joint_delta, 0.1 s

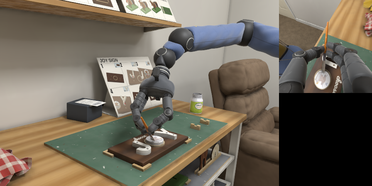R joints 107 28 -102 112 -35 29 169, 620 182 113, -26 67 -70, 93 36 -1, 2, tips 0 -13 176, 15 11 177, -15 11 177. Torso joints 454. Base. Camera 238 725 345, 60 -78 -20, -79 -62 5

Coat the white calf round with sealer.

R500492493470503517486498t500523489i500478489m500482492 T499 B500500500
